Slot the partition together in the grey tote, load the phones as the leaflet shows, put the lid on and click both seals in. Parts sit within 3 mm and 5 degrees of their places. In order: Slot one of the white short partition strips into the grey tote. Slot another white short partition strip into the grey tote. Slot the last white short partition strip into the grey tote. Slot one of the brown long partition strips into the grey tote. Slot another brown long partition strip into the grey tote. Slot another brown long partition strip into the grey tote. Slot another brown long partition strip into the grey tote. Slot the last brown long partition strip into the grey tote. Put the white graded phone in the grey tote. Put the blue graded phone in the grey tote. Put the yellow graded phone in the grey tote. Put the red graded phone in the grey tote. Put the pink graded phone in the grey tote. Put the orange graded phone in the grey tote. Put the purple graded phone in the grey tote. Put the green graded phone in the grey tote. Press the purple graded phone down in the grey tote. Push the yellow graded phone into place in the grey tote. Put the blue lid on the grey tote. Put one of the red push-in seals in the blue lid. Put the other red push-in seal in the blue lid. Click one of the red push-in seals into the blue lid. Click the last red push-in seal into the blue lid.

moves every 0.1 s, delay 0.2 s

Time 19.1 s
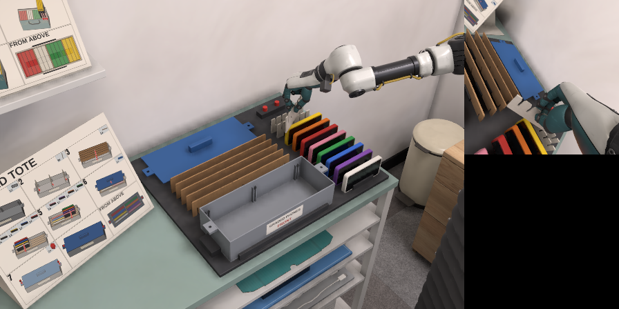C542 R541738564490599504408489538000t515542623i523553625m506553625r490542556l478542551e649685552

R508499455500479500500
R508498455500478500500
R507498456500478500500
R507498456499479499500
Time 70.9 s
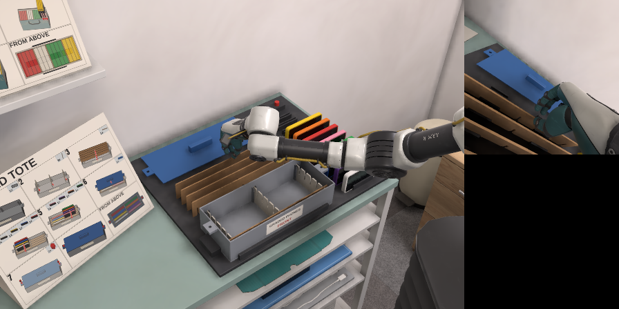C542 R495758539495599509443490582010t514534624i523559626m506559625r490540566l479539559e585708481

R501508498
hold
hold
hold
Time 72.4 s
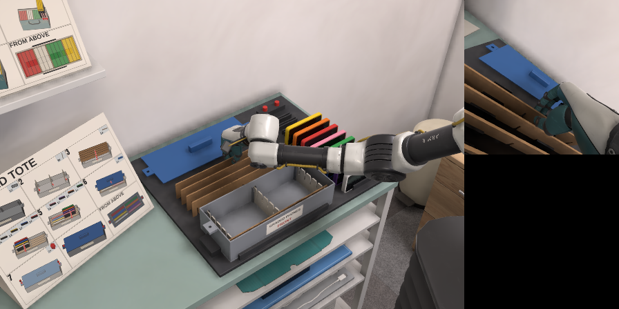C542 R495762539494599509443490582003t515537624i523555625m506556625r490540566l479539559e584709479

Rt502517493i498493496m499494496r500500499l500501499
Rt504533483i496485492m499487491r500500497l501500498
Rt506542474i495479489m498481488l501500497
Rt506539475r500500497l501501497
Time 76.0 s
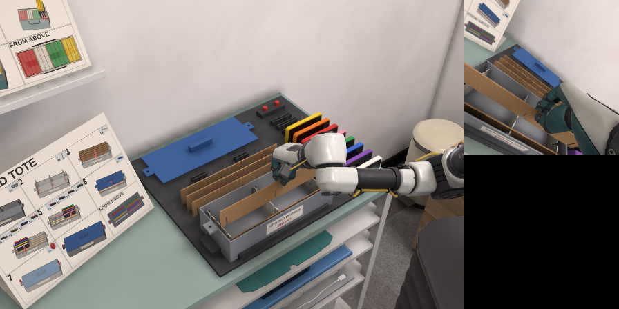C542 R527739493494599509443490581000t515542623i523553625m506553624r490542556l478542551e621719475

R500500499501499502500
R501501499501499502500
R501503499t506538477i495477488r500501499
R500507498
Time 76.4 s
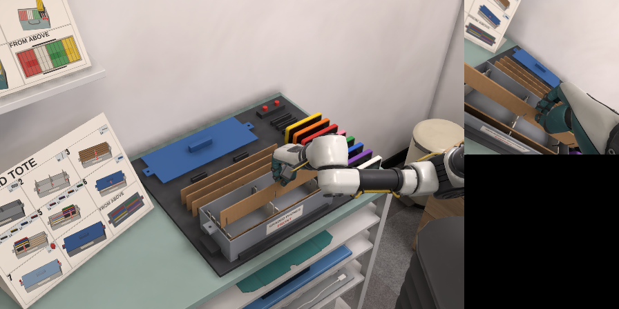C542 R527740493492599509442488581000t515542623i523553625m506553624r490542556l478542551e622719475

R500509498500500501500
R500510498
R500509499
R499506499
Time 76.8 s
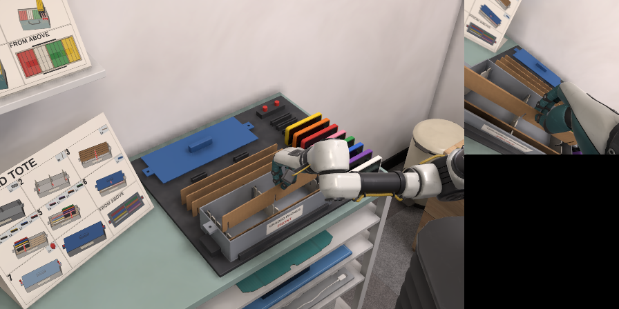C542 R527743493491599510442487580000t515541623i524552625m506553624r490543556l478542551e624720473

hold
hold
hold
hold
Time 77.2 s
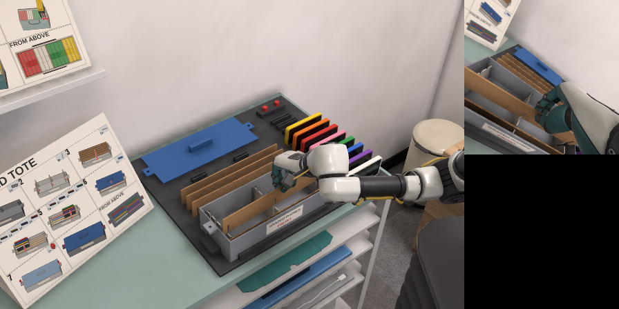C542 R527746493490599510442487580000t515541623i524552625m506553625r490543556l478542551e625720472

hold
R499499499
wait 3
R499499499500501500500
R499500499501502499500
R500500499501503499500
R500499499501503499500
hold
R499499499500501500500
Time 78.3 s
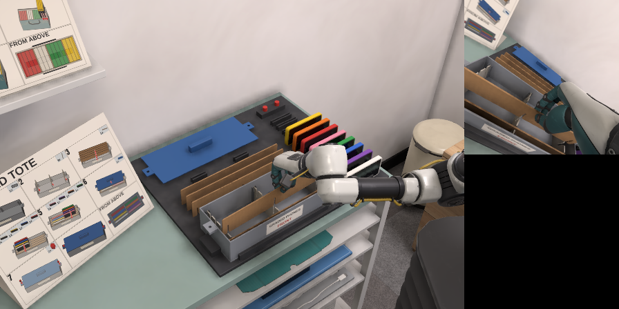C542 R527746493491599510444487581000t515541623i524552625m506553625r490543556l478542551e624721470

R500499499
hold
hold
R500500498500501500500
R501502499
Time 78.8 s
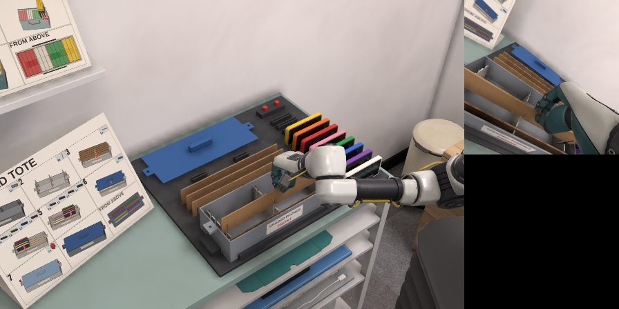C542 R527746493492599511445487583000t515541623i524552625m506553625r490543556l478542551e623721470

R500506499
R500509499
R500512499
R500514499
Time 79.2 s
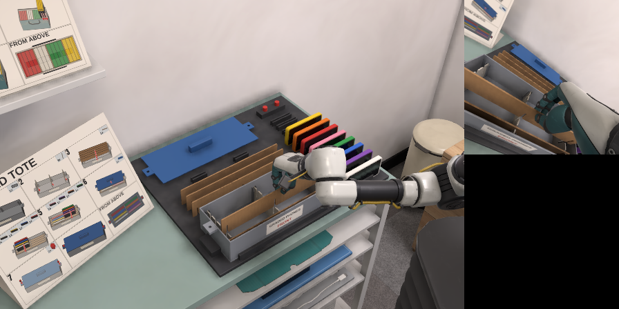C542 R527748493492599511446487583000t515541623i524552625m506553625r490543556l478542551e623722469

R500515499
R500514498
R500508499
hold
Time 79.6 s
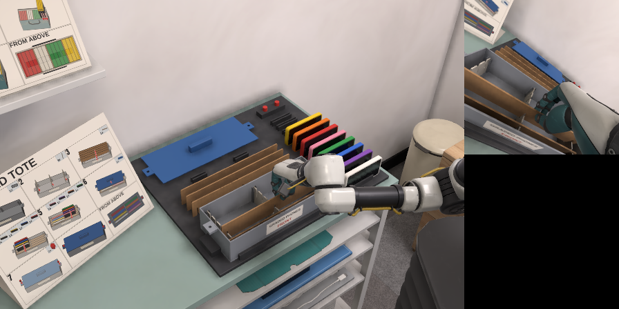C542 R527753493492599511446487583000t515541623i524552625m506553625r490543556l478542551e624723467

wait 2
Rt503521491i497488495m499490495
Rt500501500i500499500m500499500
Rt500498500i500502500m500502500
Rt500497500i500504500m501504500
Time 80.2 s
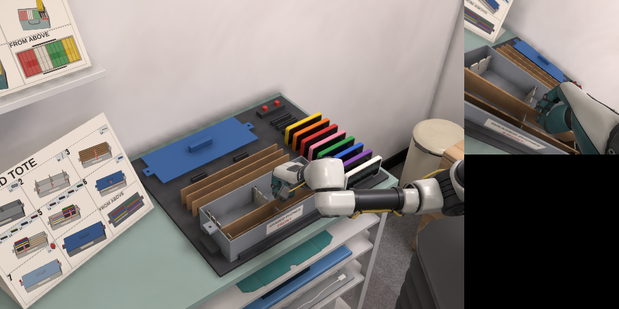C542 R528755493492599511446487583000t515541624i524552625m506553625r490543556l478542551e625723466

Rt500498499
hold
Ri500503500m500501500r500499502l500499501
Rt500498501m500501500r500498506l501497503
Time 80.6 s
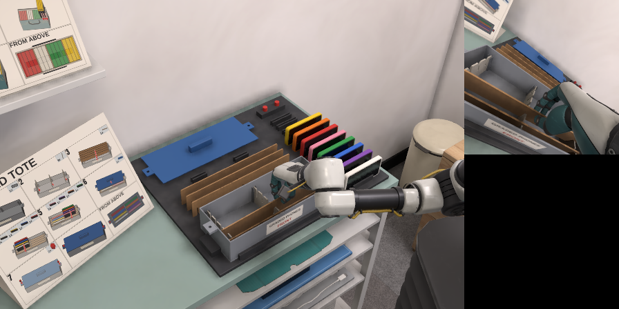C542 R528755493492599511446487583004t515538624i524556625m506557625r490543556l478542551e625723466

Rm500501500r500499504l500499504
Rm500501500r500499503l500499503
R498492501r500499505l501500505
R496480504
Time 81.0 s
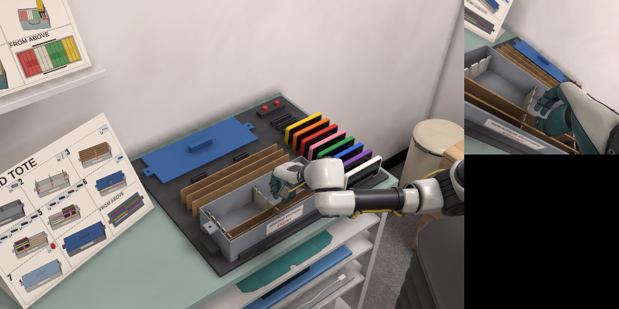C542 R528755493492599511446487583008t514535624i524559625m506558625r490541560l478540553e625723466

R487475515r500500504l501500504
R477481530r500500502
R468491544499499499500
R464497549
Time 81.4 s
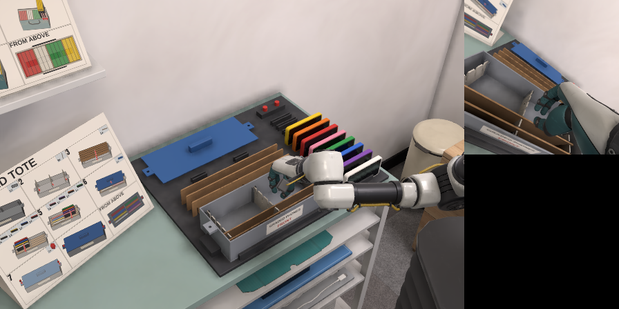C542 R526750495492599511446486583009t514535624i524559625m506559625r490540565l479539558e623721470

R463500550499499499500
R463500549500499499500
R465502547500498499500
R468507544
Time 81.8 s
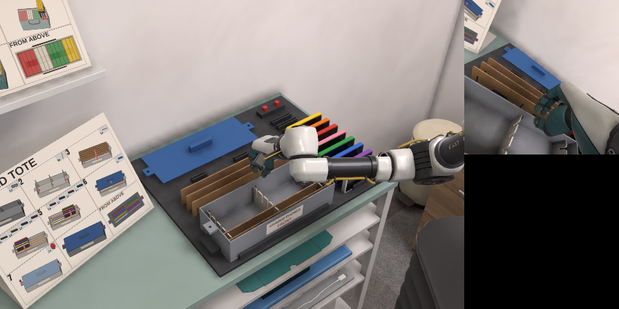C542 R513748513493599509445489583009t514535624i524559625m506559625r490540566l479539559e610714482

R475514535
R484520521
R493519509501499500500
hold
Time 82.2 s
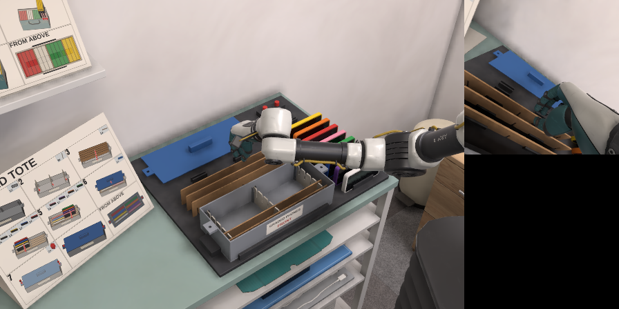C542 R500751531494600508443490582009t514535624i524559625m506559625r490540566l479539559e595710483

hold
R501499498
hold
R501500499
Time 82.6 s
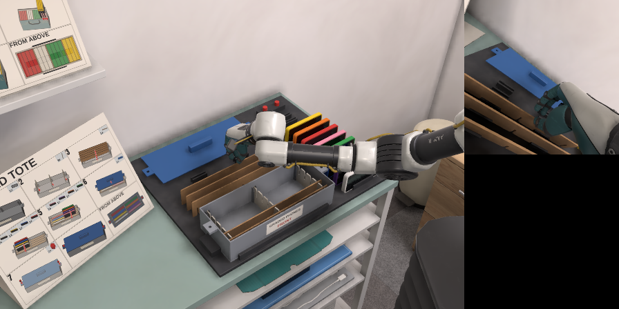C542 R498756533494599509443490581009t514535624i524559625m506559625r490540566l479539559e592711481

R501504499
R502510498500501500500
R502513498
R501512498
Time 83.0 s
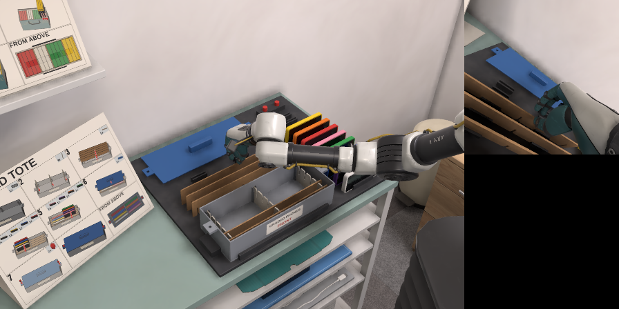C542 R498757533494599509443490581009t514535624i524559625m506559625r490540566l479539559e592711481

R501507499
hold
hold
hold
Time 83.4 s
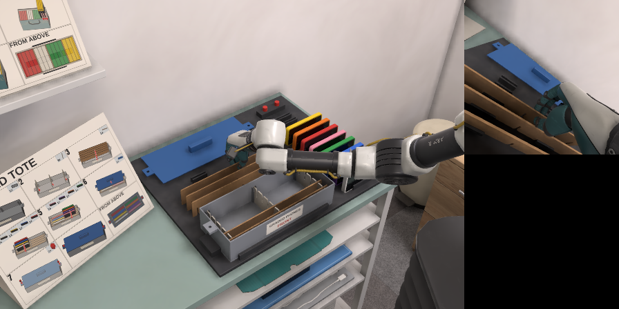C542 R499762533494599509443490582009t514535624i524559625m506559625r490540566l479539559e591712479

hold
hold
R501498499
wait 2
Rt501505500i500495500m500496500
hold
Rt500505500i500494500m500495500
Rt500505500i499495500m500495500
R501498499t500502500i499498500m500499500
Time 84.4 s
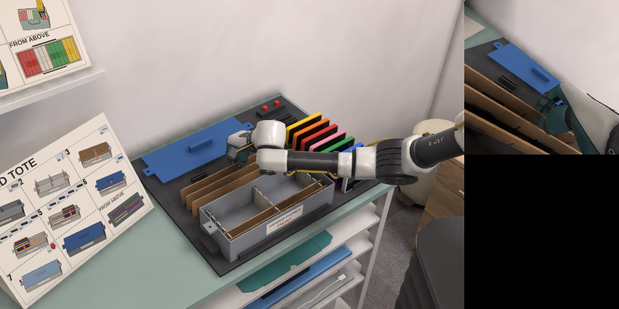C542 R499762533494599509443490582002t515539625i524555626m506556625r490540566l479539559e591712479

Rt502519493i497492496m500493496r500500499l500500499
Rt505534482i496484492m499486491r500500497l500500497
Rt507543472i495478488m498480487
Rr500500497
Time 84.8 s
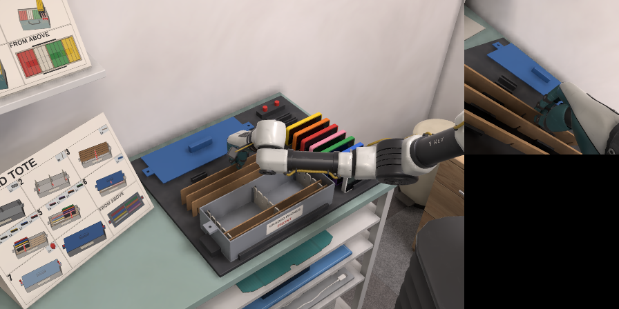C542 R499762533494599509443490582000t515540625i524553626m506554625r490540566l479539559e591712479

Rt506542473i493477488m496479487r500500497l501501498
R501490499t506541474l501501498
R501478499t507541474r500500497l501501498
R500464499r500501497l500500498
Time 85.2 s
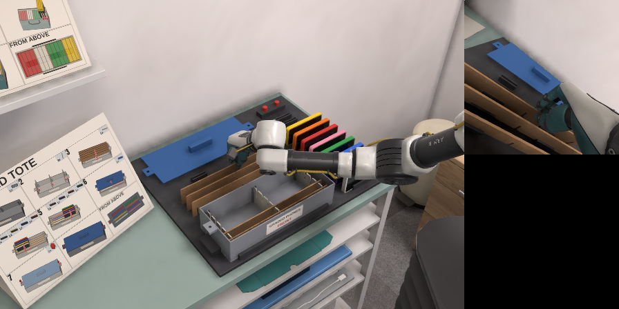C542 R499762533494599509443490582000t515542624i523553626m507554625r490540562l479540556e591712479

R500454499
R503450495r500501497l500500498
R509452488
R517463475
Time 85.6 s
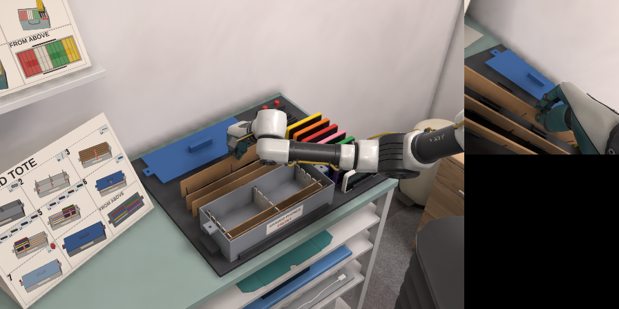C542 R499749533494599509443489582000t515542624i524553625m506554625r490541558l479540553e594709485

R526478462r500501499l500501499
R533491452
R536496448
R535497448r499502499
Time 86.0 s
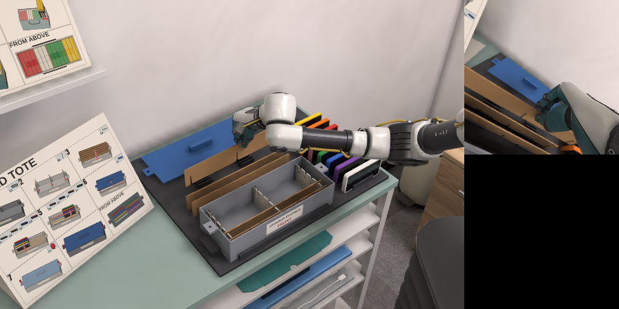C542 R504737525494599509443489582000t515542624i524553625m506554625r490541557l479541552e601707489

R534498449
R529503457
R521509469
R511511482
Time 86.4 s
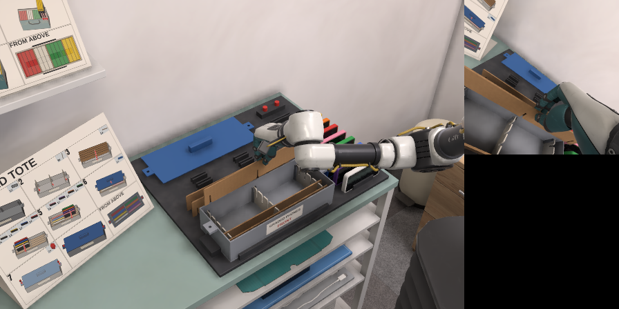C542 R518736506494599509443489582000t515542624i524553625m506554625r490543556l478542551e613712486

R504507492
hold
hold
hold
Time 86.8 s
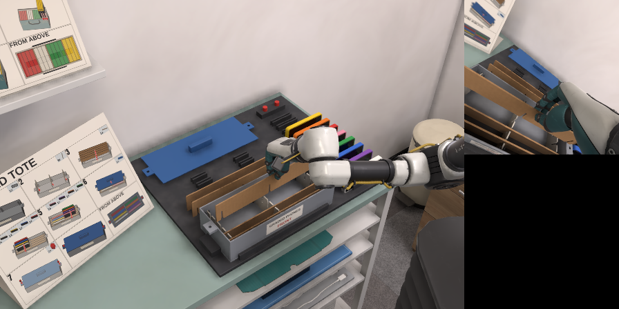C542 R524739498494599509443489582000t515542624i524553625m506554625r490543556l478542551e618717479

hold
hold
R499499498
R498500498
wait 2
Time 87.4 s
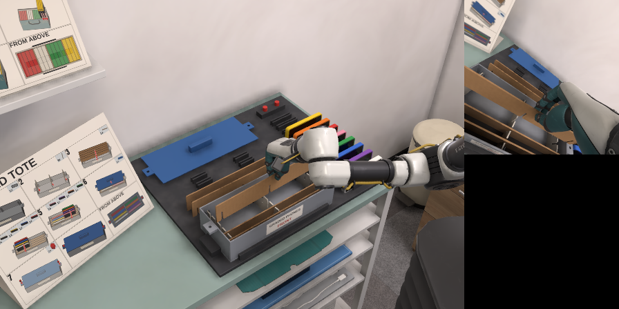C542 R524740498494599509443490582000t515542624i524553625m506554625r490543556l478542551e618717479

hold
R501499499500500501500
R501499499501501501500
R501500499501501501500
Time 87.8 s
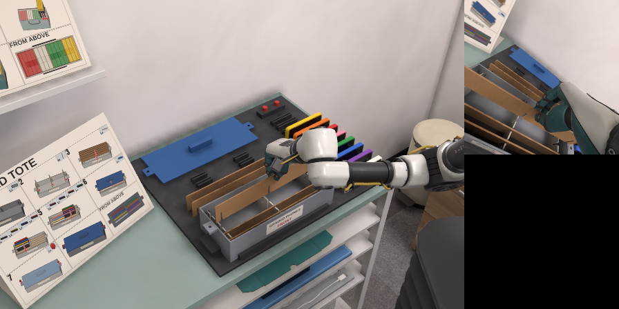C542 R523740498494599509443490582000t515542624i524553625m506554625r490543556l478542551e618717478

R501500499501501501500
R501502499501501501500
R501504499501501501500
R501507499
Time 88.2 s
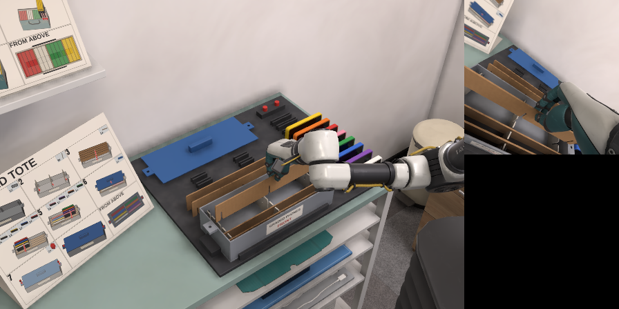C542 R524740498493599510445488582000t515542624i524553625m506554625r490543556l478542551e619717478

R500508499
R500509499
R499509499
R500505499
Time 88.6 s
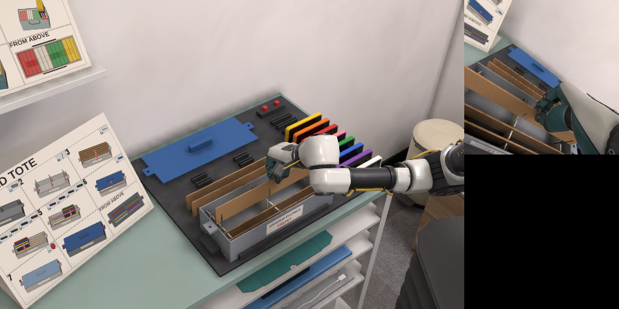C542 R524743498492599510445487583000t515542624i524553625m506554625r490543556l478542551e620718476

hold
hold
R499502498
R499506498500501500500
R499509498
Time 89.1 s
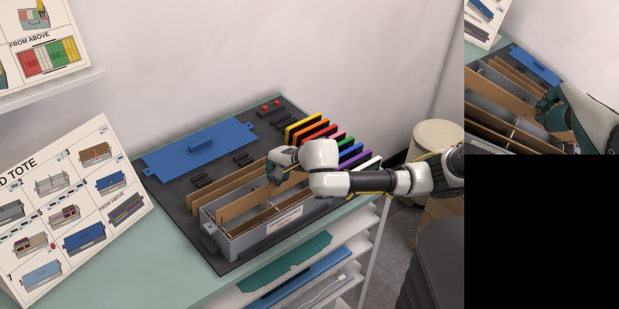C542 R524746498492599510445487583000t515542624i524553625m506554625r490543556l478542551e620719475

R500510499
R500511499
R500513499
R500514499
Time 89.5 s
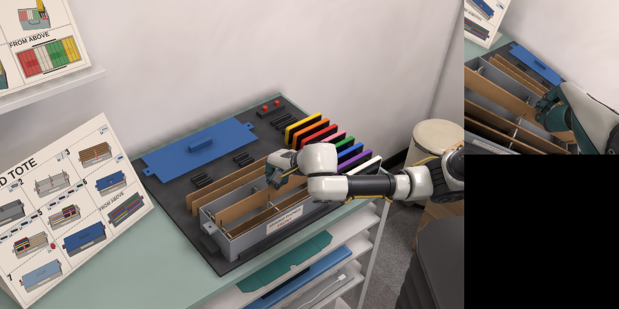C542 R524749498492599510446487583000t515542624i524553625m506554625r490543556l478542551e620720472

R500513499
R500507499
hold
hold
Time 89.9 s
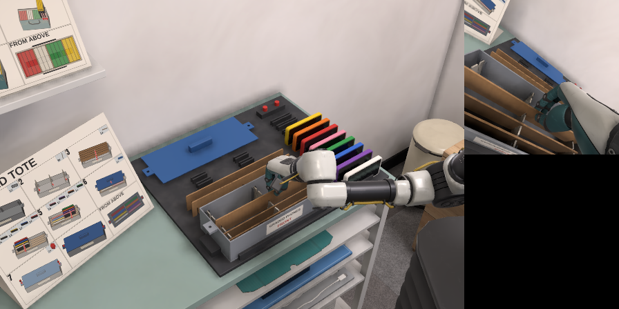C542 R524754498492599510446487583000t515542624i524553625m506554625r490543556l478542551e621722470

R500499499t505532483i495482492m498483490
Rt502512496i498494498m499494497
Rt500499500i501501500m500501500
Rt500497500i501503500m500503500
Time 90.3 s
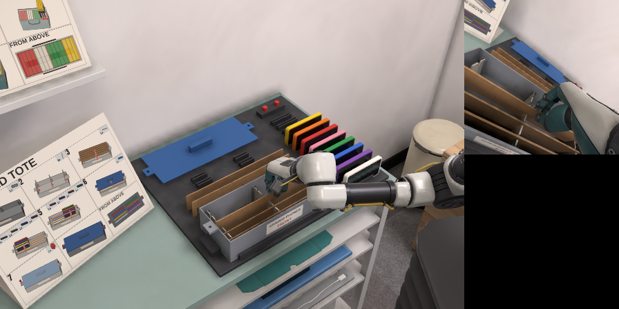C542 R524755498492599510446487583000t515542624i523553626m507554625r490543556l478542551e621722470

Rt500496499i501505499m500505499
Rt500494499i500506499m500506499r500498504l500499502
Rt500495500i500503500m499504500r500499503l501498506
Rt500497501m500500501r500498507l500499504
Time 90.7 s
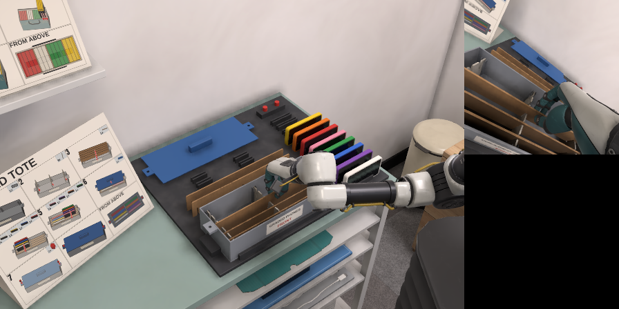C542 R524755498492599510446487583003t515538624i524556626m507557625r490543556l478542551e621722470

Rt500500501r500500504
Rr500500502l500500502
R499496499r500500502
R498486502
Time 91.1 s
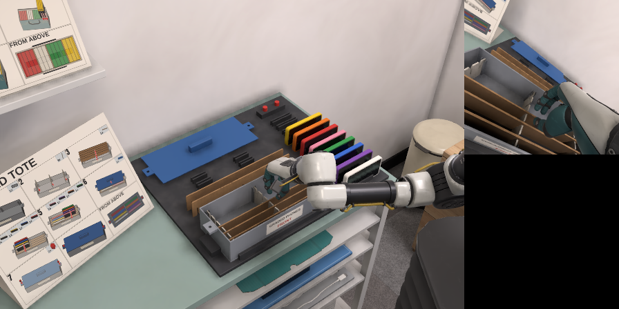C542 R524755498492599510446487583011t515534624i524559626m506560625r490541562l478540556e621722470

R494475507r500500502l501500502
R484476522500499499500r500500502
R473485536
R466494547499498499500r500499501l500499501
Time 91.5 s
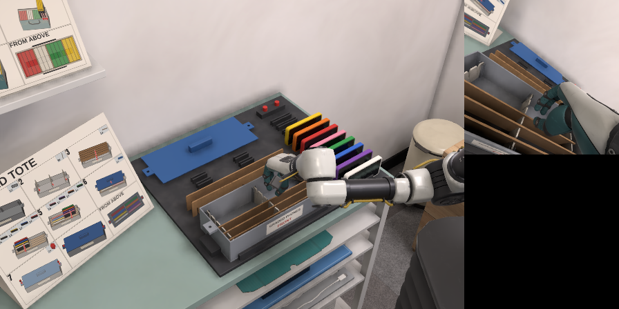C542 R522750500492599510446487583010t515535625i524559626m507559625r490541564l478540558e618719475

R465499549r500499501
R467505547500498500500
R471511541500499500500
R480517528500499500500
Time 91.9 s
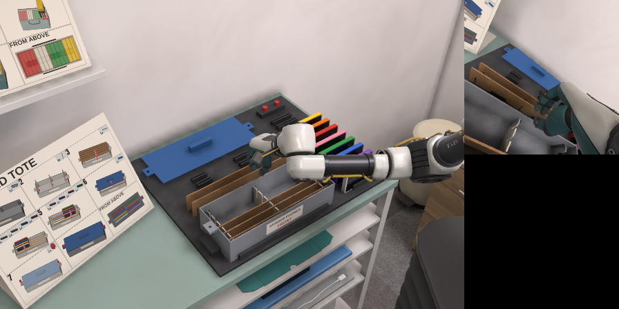C542 R512748515494599509444489582010t515535625i524559626m507559625r490540566l478539560e609714483

R489520514
R497515503
hold
hold
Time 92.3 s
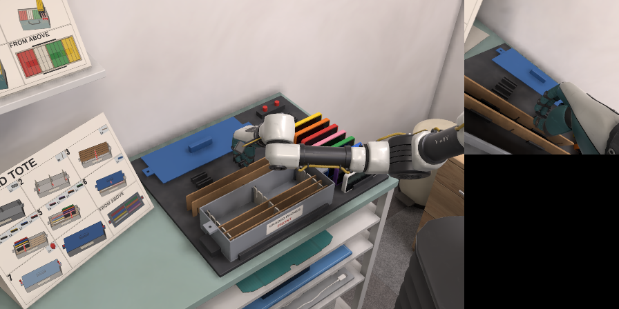C542 R503754527494600508443490581010t515535625i524559626m507559625r490540566l478539560e599712482

R501499499
hold
R500502499
R500508499
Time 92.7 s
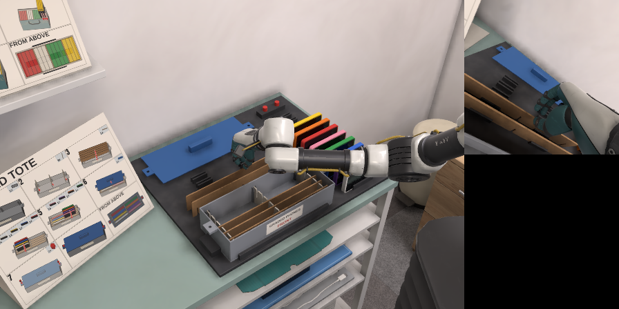C542 R503756527494599509443489581010t515535625i524559626m507559625r490540566l478539560e599713481

R500513499
R500514499
R500511499
hold
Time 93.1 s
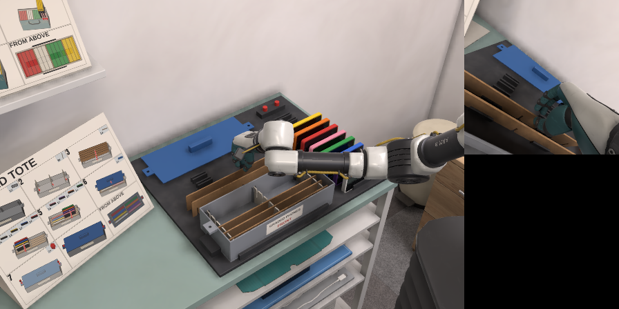C542 R503759527494599508443489581010t515535625i524559626m507559625r490540566l478539560e598713480

hold
hold
R501499499500500499500
hold
Rt500506500i499494500m500495500
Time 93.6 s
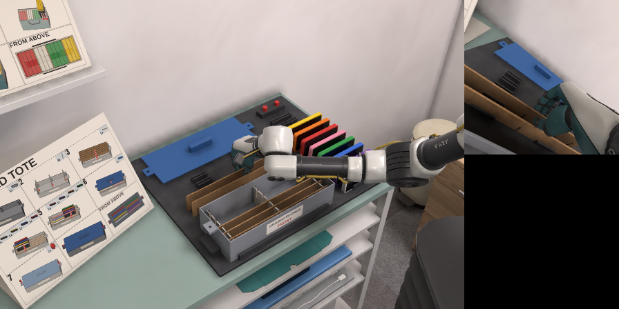C542 R503762527494599509443489581010t515535625i524559626m507559625r490540566l478539560e597714479

hold
Rt500506500i500494500m500495500
Rt500503499m500499499
Rt502518493i498491496m499492496r500500499l501500499
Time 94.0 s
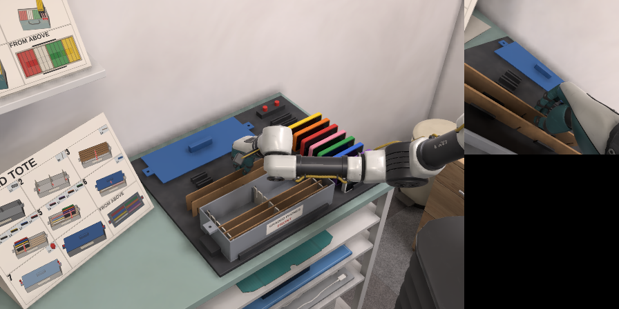C542 R503763527495599508443490581002t515538625i524555626m507556625r490540566l478539560e597714479

Rt505533482i496484492m498485491r500500497l501500497
Rt507543473i494478488m498480487
Rt506541474m497480488r500500497l501500497
Rr500500497l501501497
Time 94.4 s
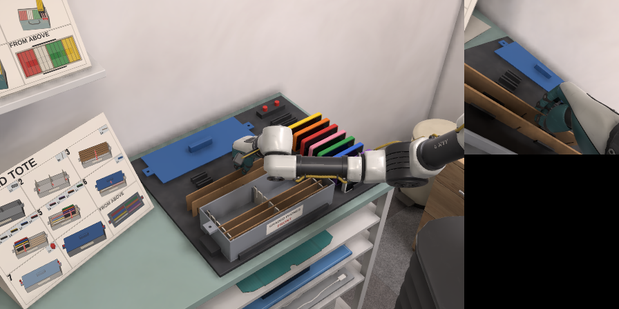C542 R503763527495599508443490581000t515541624i525553625m507554625r490540565l479539559e597714479

Ri494477488
R500491499t507540475i494477488m498479487r500500497l500500498
R500478499r500501497l500500498
R501464499
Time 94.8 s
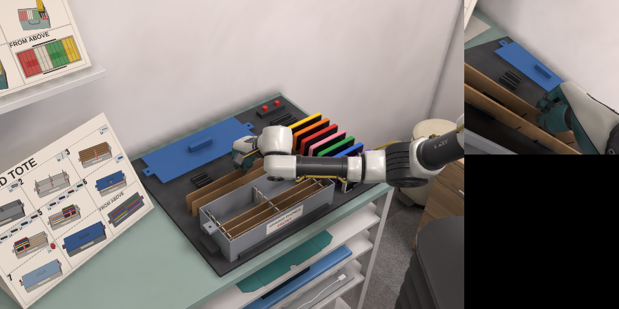C542 R503763527495599508443490581000t514542624i524553625m506554625r490540561l479540555e597714479

R501455499
R503452495r500501498l500501498
R507452489
R515462478
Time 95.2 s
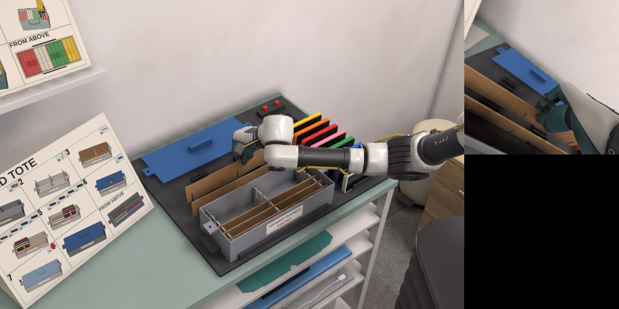C542 R503752527494599509443490581000t514542624i524553625m506554625r490541558l479540553e598711483

R525476464r499501499l500501499
R531489454
R534495450
R529501458
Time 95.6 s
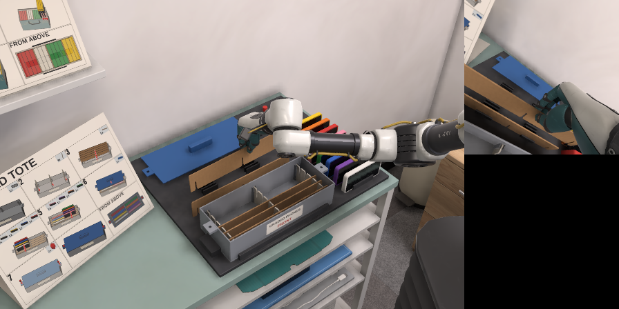C542 R508737520494599509443489581000t514542624i524553625m506554625r490542557l478541551e604708489

R520508471
R510511484
R504508493
hold
